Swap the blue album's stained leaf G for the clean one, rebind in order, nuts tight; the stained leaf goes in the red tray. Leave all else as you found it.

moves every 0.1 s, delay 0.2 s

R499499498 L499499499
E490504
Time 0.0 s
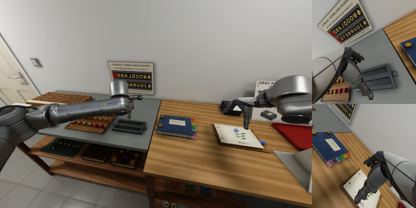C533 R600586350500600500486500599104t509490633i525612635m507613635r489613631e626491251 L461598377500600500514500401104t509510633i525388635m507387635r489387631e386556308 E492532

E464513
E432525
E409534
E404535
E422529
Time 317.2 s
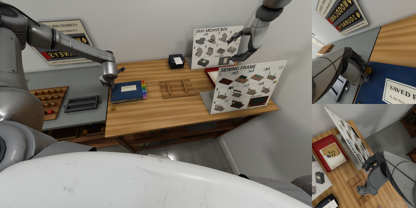C557 R592568371473576559546564438060t512513634i525588635m507589636r489589631e629502282 L419644380499600500569500427018t516466634i525426637m507436635r489456570e390527329 E509557

L503500497500542499500t500499500m500498500
L503499497501522499500
Li501506498m500497500r500500502
Li501506498
Lt500501500m500499500
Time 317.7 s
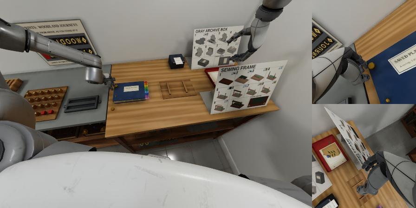C558 R592568371473576559546564438060t512513634i525588635m507589636r489589631e630502282 L419644380500600500517500402017t516465634i525430637m507435635r489456570e382525321 E509557

Li501505498
hold
L502499498500500500500t499503500i501501499m500497500
L501499498500499500500t499507500i500493500m500493500
L500498499500498500500t499507500i500490501m500492500
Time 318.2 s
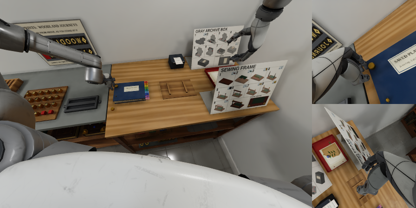C558 R592568371473576559546564438060t512513634i525588635m507589636r489589631e629502282 L419644380500600500517500402015t516466634i526435634m507433635r489456572e381525321 E509557

L500498499500497500500
L501497499500485499500i500496501
L503495499500464499500t500501500
L504494500499449500500
L504494500499444501500
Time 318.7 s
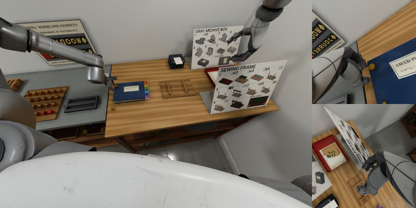C558 R592568371473576559546564438060t512513634i525588635m507589636r489589631e629502282 L419643380501600500535500406032t515473634i526425635m507425635r489456572e382525322 E509557

L502497499499444501500
L501498499500443501500e530520522
L500499500500443501500
L500499500499444500500
L499499500499444500500
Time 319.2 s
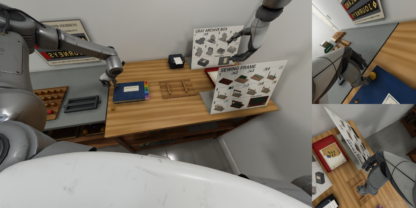C558 R592568371473576559546564438060t512513634i525588635m507589636r489589631e629502281 L420641380500600500600500493034t514475634i526425636m507425635r489456572e397535334 E509557

L499500501500443500500
L498501502500443500500
L497501501500443500500
L496501500500443500500
L496501499500443500500t501497499
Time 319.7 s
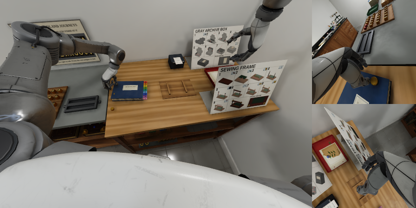C558 R592568371473576559546564438060t512513634i525588635m507589636r489589631e629502282 L420641380501600500556500583035t514476635i526425636m507425635r489456572e401549337 E509557

L496501499500443500500e490519493
L497500499500444500500e483515489
L498499498500443500500t500501501
L499499497500443499500
L499499497501443499500
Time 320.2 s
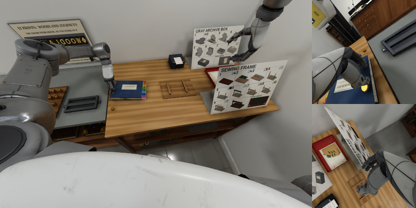C558 R592568371473576559546564438060t512513634i525588635m507589636r489589631e629501281 L420641380500600500465500594032t515473634i526425636m507425635r489456572e396556333 E509557

L499500498501443500500
L499502498501443499500
L500503498501443499500
L500502498501456499500e475490473
L500500498501478499500
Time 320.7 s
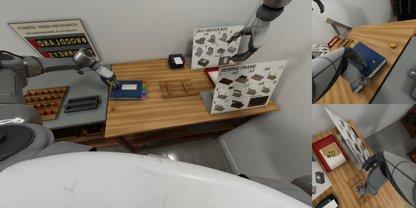C558 R592568371473576559546564438060t512513634i525588635m507589636r489589631e629502281 L420643380499600499401499516033t515474635i526425636m507425635r489456572e374556317 E509557

L501499499501494499500
L501499500
hold
hold
hold
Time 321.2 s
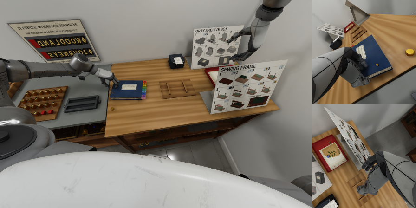C558 R592568371473576559546564438060t512513634i525588635m507589636r489589631e629502282 L420643380500600500401500486033t515474635i526425636m507425635r489456572e367553309 E509557

hold
L500492500
L500486502
L502488508
L505493514
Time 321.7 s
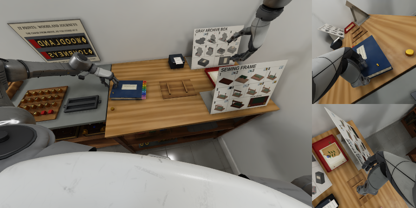C558 R592568371473576559546564438060t512513634i525588635m507589636r489589631e629502282 L419641380500600500401500486033t515474635i526425636m507425635r489456572e367552309 E509557

L507497518
L507499518
L505503513
L503506506
L501508501
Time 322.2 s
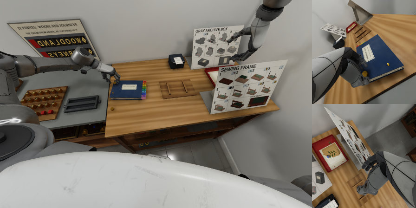C558 R592568371473576559546564438060t512513634i525588635m507589636r489589631e629502282 L422639388501600499401501486033t515474635i526425636m507425635r489456572e371553314 E509557

L501508499
L501505499
hold
hold
hold
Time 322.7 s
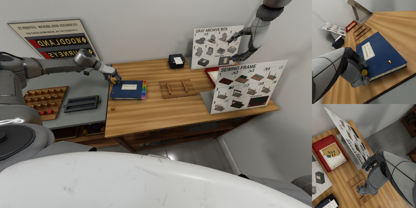C558 R592568371473576559546564438060t512513634i525588635m507589636r489589631e629502282 L422643390501600500401500486033t515474635i526425636m507425635r489456572e374556316 E509557

L500501499500499501500t501497500i500503500m500502500
L499502499t501493500i500506500m500505500
L500501499m500505500
Lt501495500i499506500m500505500
Lt500495498i499504499m500503499
Lt502483495i498510497m500507497r500500497
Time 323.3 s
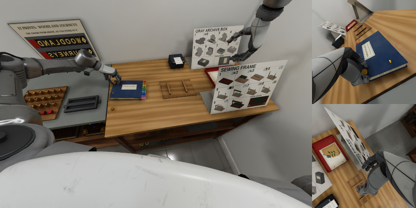C558 R592568371473576559546564438060t512513634i525588635m507589636r489589631e629502282 L422644390500600500401500485023t515468635i526428636m507429636r489456572e374556316 E509557

Lt502481494i499510497m500508497
Lt502478492i499509497m499510495r500500497
Lt502475490i499509497m499512495r500500497
Lt502477491r500500497
L501499498501504500500t501481493i499507498m500510496r500500497
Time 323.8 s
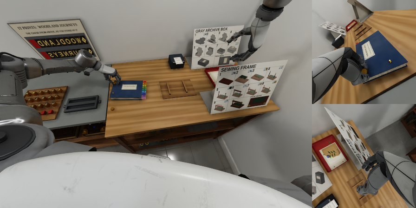C558 R592568371473576559546564438060t512513634i525588635m507589636r489589631e629502282 L422644390500600500401500486015t516464634i525434635m507431635r489456569e374557316 E509557

L501500499501522501500t501482494r500500497
L500500499500541501500t501484494i499506498m500509497r500499497
L501500500499550501500t500488496i499504499m500507498r500499497
L501500500499552501500t500488496r500499497
L501500500500553501500t500488496
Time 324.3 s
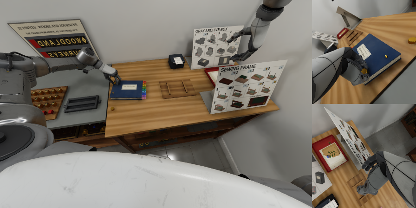C557 R592568371473576559546564438060t512513634i525588635m507589636r489589631e629502282 L422644390500600501401500517014t516463634i526434635m506432634r489456564e380560322 E509557

L501500499500553501500t500487496r500499498
L501500499499553502500t500487496
L502500499499553502500t500486496m500508497r500499499
L502500499500553502500t499486496
L501500498500553501500t499486496
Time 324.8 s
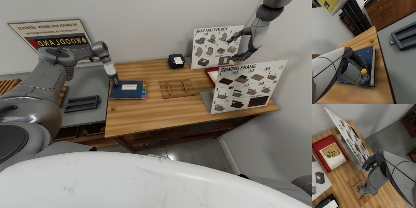C558 R592568371473576559546564438060t512513634i525588635m507589636r489589631e629501282 L422644391500600500467500595015t516464633i525434635m506432635r489454560e410564339 E509557

L501500498500553501500t499487496e514478509
L501500498499553501500t499488496m500507497
L501500498499553501500t499489496i500503499
L501500498500553501500t498489496
Re498501504 L501500497500552501500t498488496e497471500
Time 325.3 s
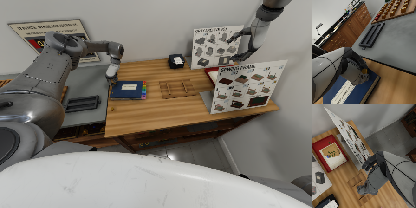C558 R592568371473576559546564438060t512513634i525588635m507589636r489589631e629502281 L422644391500600501552500586015t516464634i525434635m506432635r489454560e414553341 E509557

L500500497499553500500t499484495i499506499m500509497
L500500498499553500500t499479493i499508498m500511496
L500500498499553501500t499479492m500511495
L500500497500552501500t499481494i499507498
L499501497500552500500t498485495i499505498m501508496
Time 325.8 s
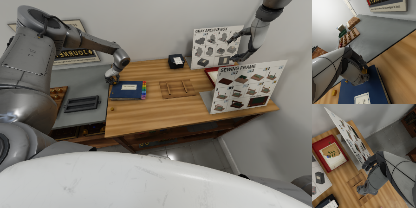C558 R592568371473576559546564438060t512513634i525588635m507589636r489589631e629502281 L423644391500600500600500495014t516463633i526435635m506432635r489454560e407534339 E509557

L499501497499553500500t498488496i499503498m501506497
L498501497499553500500t497490497i499502499m501506498e468491481
L498501498500553500500t497491497m500507497
L498501498500549500500t498486496i499506499m500511496e472496481
L498501498500531500500t498482494i499508498m499512495
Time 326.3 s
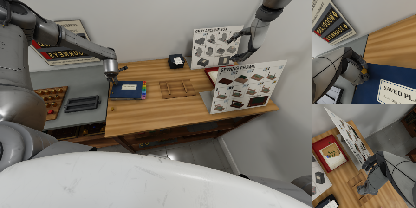C557 R592568371473576559546564438060t512513634i525588635m507589636r489589631e629502282 L423644390499600500560500420015t516463633i526434635m507431635r489454560e396527333 E509557

Lt498481494
Lt498483494i499506498m500510496
Lt497486495i499505498m500508496
Lt498490497i499503499m500506498
L499500499501499499500t499497499i500501500m500502499
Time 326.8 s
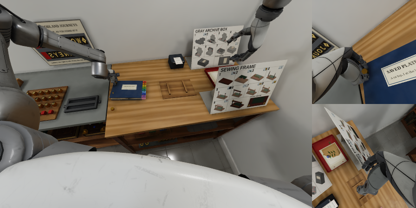C557 R592568371473576559546564438060t512513634i525588635m507589636r489589631e629502282 L423644390499600500517500401014t516463633i526434635m506432635r489454560e388525327 E509557

L499500499501497499500t500501500i500500501m499500500
L499500499500496499500i500499500m500499500
L499499499500493500500t500501500
L499497499500475500500i500498500m500499500
L500494500500456500500t500502500i500496500m500497500
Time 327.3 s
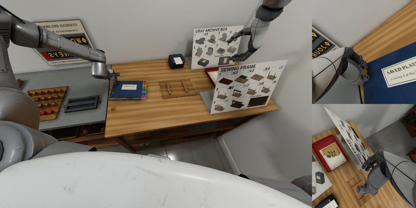C558 R592568371473576559546564438060t512513634i525588635m507589636r489589631e629502282 L423644390500600500520500402017t516465634i526434635m506430635r489454560e388526327 E509557

L501494500500447500500t499507500i500493500m500494500r500501503
L501495500500445500500t499508500r500501506
L501497500500445500500m501498500r500501507e531519520
L501498500499445500500t500502500i499499500r500501506
L501499500499444500500r500501505
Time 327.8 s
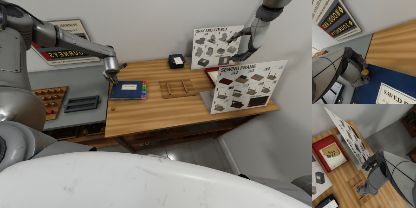C558 R592568371473576559546564438060t512513634i525588635m507589636r489589631e629501282 L422642390501600501582500443030t515472634i526426635m506425635r489455563e397531333 E509557

L500499499499444500500r500501504
L499499499500445500500
L499499500500446500500r500501501
L499500500500446500500
L499500499500446499500
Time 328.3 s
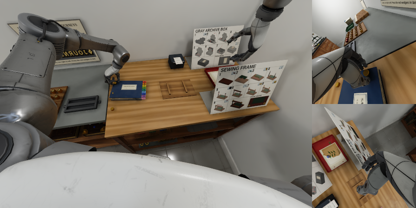C558 R592568371473576559546564438060t512513634i525588635m507589636r489589631e629501281 L422642390500600501586500551033t515474634i525425635m507425635r489456571e410547340 E509557

L499500498500446499500
L498499498500446500500
L498499498500446500500
L499500497501446499500
L499500497501446499500
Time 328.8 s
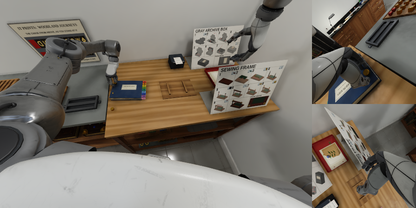C558 R592568371473576559546564438060t512513634i525588635m507589636r489589631e629501281 L422642390500600500511500599033t515474634i525425635m507425635r489457571e412560340 E509557

L498499497501446499500
L498499497501445499500e451497475
L499499497501445499500
L500500497501445499500
L501500497501446499500
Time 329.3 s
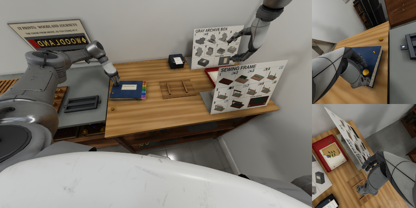C558 R592568371473576559546564438060t512513634i525588635m507589636r489589631e629501281 L422642390500600500421500562033t515474634i525425635m507425635r489457571e393564330 E509557

L501501498501445499500
L501502498502449499500
L501501497502468499500
L502499498502489499500
L502499499
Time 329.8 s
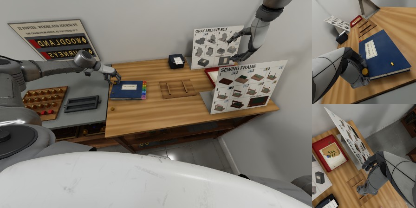C558 R592568371473576559546564438060t512513634i525588635m507589636r489589631e629502282 L422644390500600499406499466033t515474634i525425635m507425635r489457571e371557312 E509557

hold
hold
hold
hold
hold
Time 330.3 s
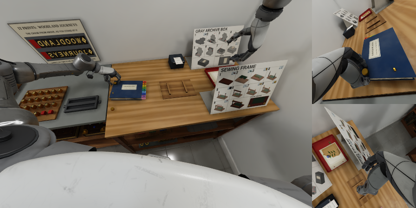C558 R592568371473576559546564438060t512513634i525588635m507589636r489589631e629502282 L422644390501600500410501457033t515474634i525425635m507425635r489457571e368556310 E509557

L502500498500500501500t500498500i500502500m500503500
L502501497t501496500i500504500m500504500
L502500497500500501500m500504500
Lt500497500i501504500m500505500
Lt500497500i501504500
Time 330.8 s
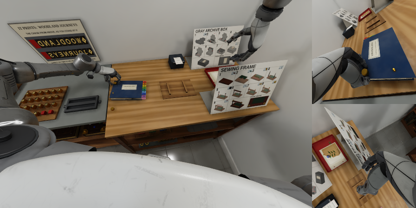C558 R592568371473576559546564438060t512513634i525588635m507589636r489589631e629502282 L422644390500600500410500457029t515472634i525427635m507428635r489457571e369556310 E509557

Li500504500
Lt500497500m500499500
Lt500493498i499503499m500504498
Lt502480494i498510497m499511496r500499498
Lt502480494r500500497
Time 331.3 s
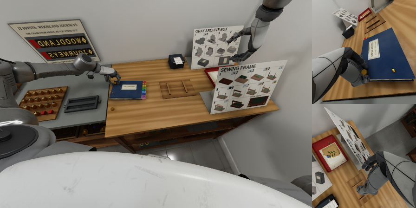C558 R592568371473576559546564438060t512513634i525588635m507589636r489589631e629502282 L423644389500600500410500457020t516467634i525432635m507431635r489457571e368556310 E509557

L500500499500503500500t501481494i499508498m499512496r500500497
L499500499500521500500t501480493i499507498m500513495r500500497
L499500500500540501500t501479492i499508497m500515494r500500497
L500500500500549501500t501481494i499507498m500514495r500500497
L501500500499552501500t500482494i499506498m500513495r500499497
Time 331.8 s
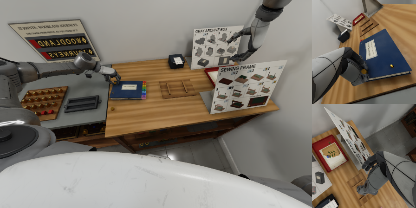C557 R592568371473576559546564438060t512513634i525588635m507589636r489589631e629502282 L422644389500600501401500486013t516464633i525436634m506432635r489456566e373560315 E509557

L501500500499552501500t500484495i499504499m500511497r500499497
L501500500499552501500t500486495i500502499m500509497r500499497
L502500500499552501500t499488497i500501500m500508498
L502500500499552501500t499491497i500501500m500507498r500499498
L503500499499552502500t499493498i500499500m500506498
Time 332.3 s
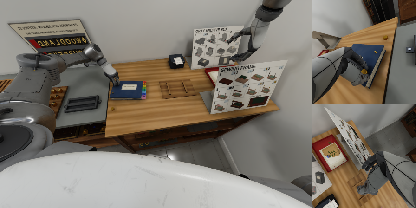C558 R592568371473576559546564438060t512513634i525588635m507589636r489589631e629502282 L422644390500600501425500566014t516465634i525436634m506433635r489455562e391565329 E509557

L503500499499552502500t499493498r500499499
L503500499499552502500t499492498r500499499
L503500498499552501500t499487496i499502499m500508497
L503500497499552501500t500482494i499505499m500510496
L503500497500552501500t500481494i499506499m500511496e506475507
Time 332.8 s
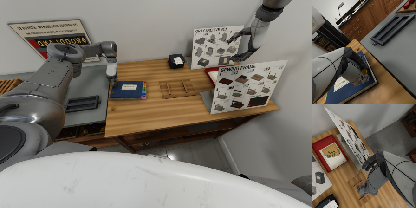C558 R592568371473576559546564438060t512513634i525588635m507589636r489589631e629501281 L422644390500600501511499599016t516466634i525435634m506433635r489454560e411562339 E509557

L502500497500552501500t500480493i499506498
L502500496499552501500t500481494
L502500496499552501500t499483494i499504498m500510496
L501500496499552500500t499485495i499504499m500509497
L501500496499552500500t499485495
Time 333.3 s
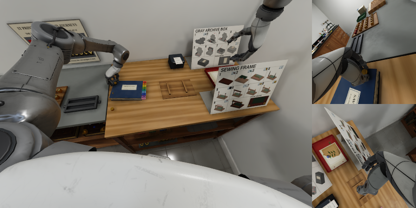C558 R592568371473576559546564438060t512513634i525588635m507589636r489589631e629501281 L422644390499600501592500540014t516465633i525436634m506433635r489454560e409545340 E509557

L500500496500552501500t499485495
L500500496500552501500t498485495e484479491
L500500496499552500500t498486496e482480489
L499501497499551500500t498487496i499504499m500508497
L499501497500551500500t498488497
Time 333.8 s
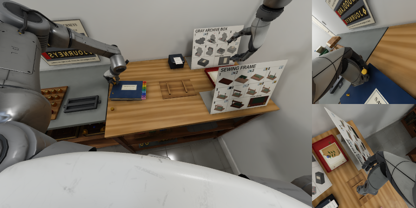C558 R592568371473576559546564438060t512513634i525588635m507589636r489589631e629501281 L423644390499600500585501447015t516465633i525435635m506433635r489454560e400532335 E509557

L499500497500552500500t498489497i500503499
L499501497500549500500t497489497
L499501497500531499500t497490497i500502499m500507497
Lt497492497
L499501498500502500500t497493498m500506498
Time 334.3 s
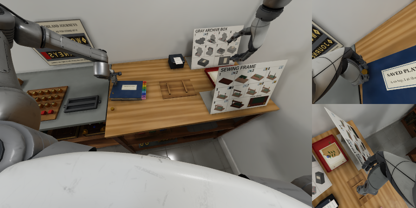C557 R592568371473576559546564438060t512513634i525588635m507589636r489589631e629502282 L423644390499600500521500402015t516465634i526435635m506433635r489454560e389526328 E509557

Lt497491497m500507497
L499500498t498491498m500506498
L499500498500499499500t499497499i500501500m500502499
L499500498500498499500t500501500i500499500m500499500
L499499498500498500500
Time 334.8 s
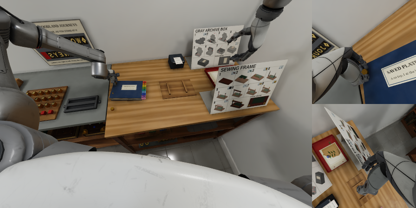C558 R592568371473576559546564438060t512513634i525588635m507589636r489589631e629502282 L423644389499600500517500402015t516465633i526435635m506433635r489454560e387526326 E509557

L499499499500494500500t500501500i500499500m500499500e508500506
L499496499500475500500t500501500i500499500m500499500
L499494499500456500500t500503500i500497500m500497500
L500494499500447500500t499506500i500493500m500494500r500501503
L501495500500445500500t499507500i499493500r500501506
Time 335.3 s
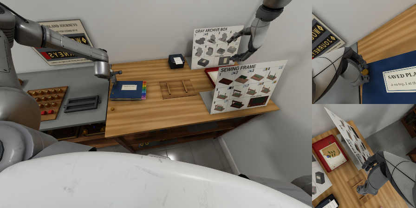C558 R592568371473576559546564438060t512513634i525588635m507589636r489589631e629502282 L422643389500600500543500410020t516468634i526432635m506431635r489454560e389526328 E509557

L501497500500444501500t499504500r500501506e533519521
L501499499500445501500r500501506
L501499499500445500500r500501505
L500499500500445500500m501500500r500501504
L500500500499445500500r500501503
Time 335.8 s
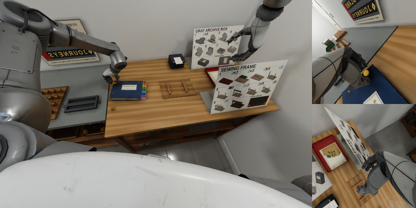C558 R592568371473576559546564438060t512513634i525588635m507589636r489589631e629501281 L422642389500600501599500490033t515474634i525425635m506425635r489455568e402534337 E509557

L500500499499445500500
L499499499500446500500
L499499499501446500500
L499500498501446499500
L498500498500446499500
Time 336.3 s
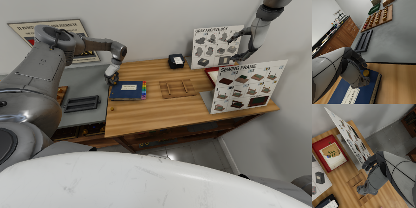C558 R592568371473576559546564438060t512513634i525588635m507589636r489589631e629501281 L422641390499600500559500580033t515474634i525425635m507425635r489457571e411550341 E509557

L498500498500446499500
L498500498501446500500
L498499497501446500500
L499499497501446499500e461503481
L499499497501446499500
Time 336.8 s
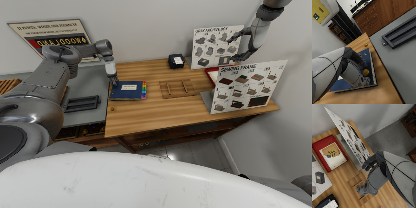C558 R592568371473576559546564438060t512513634i525588635m507589636r489589631e629501281 L422642390499600500462500592033t515474634i525425635m507425635r489457571e407563337 E509557

L499499497501445500500
L500500497501445499500
L501500497502446499500
L501502497502446499500
L501502497502449499500
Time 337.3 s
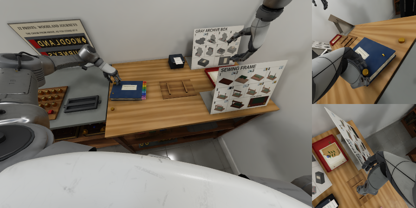C558 R592568371473576559546564438060t512513634i525588635m507589636r489589631e629502281 L422643389499600499401499515033t515474634i525425635m507425635r489457571e382561323 E509557

L502500498502468499500
hold
hold
hold
hold
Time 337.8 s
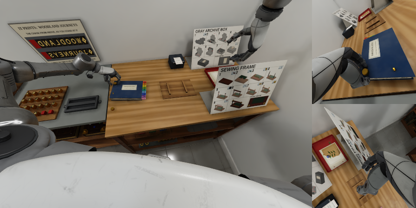C557 R592568371473576559546564438060t512513634i525588635m507589636r489589631e629502282 L422644389500600499410500457033t515474634i525425635m507425635r489457571e369555311 E509557

hold
hold
hold
L501501498500499500500t500498500i500502500m500503500
L502502497t500497500i500504500m500505500
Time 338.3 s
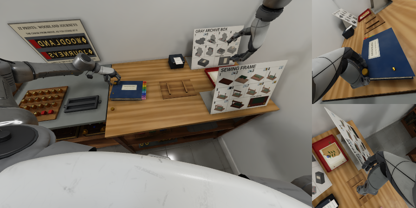C558 R592568371473576559546564438060t512513634i525588635m507589636r489589631e629502282 L422644389500600500409500458033t515474634i525425635m507425635r489457571e368555310 E509557

L502501497501499501500
Lt500497500i501503500m500505500
Li501504500
Lt500498501m499500500
Lt500498501i500504500
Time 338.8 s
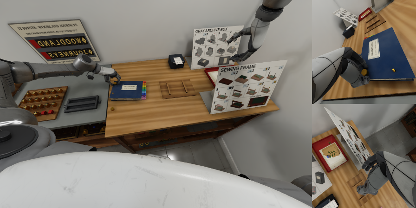C558 R592568371473576559546564438060t512513634i525588635m507589636r489589631e629502282 L422644389500600501410500456025t515470634i526428635m507430635r489457571e368555310 E509557

Lt500497500m500499500
Lt500495498i499503499m500504499
Lt502481494i498510497m500511496r500500497
L499501498500504500500t503468487i497516495m499517493
L500500499500522500500t505458479i497520492m499522489r500500497
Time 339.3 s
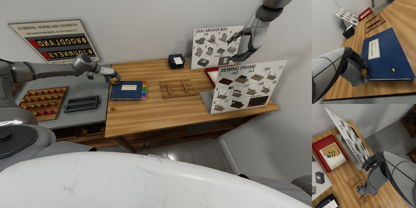C558 R592568371473576559546564438060t512513634i525588635m507589636r489589631e629502282 L422644389500600501410500456020t516468634i526432635m507431635r489457571e368555310 E509557

L500500499499540501500t505459480m499522490r500500497
L500500500499549501500t504464483i498516494m500520491r500500497
L500500500500552500500t503471487i498511496m500517493r500500497
L501500500500552500500t502477491i498508497m500513495r500499497
L501500500499552501500t501484495i498504499m499510497r500499497
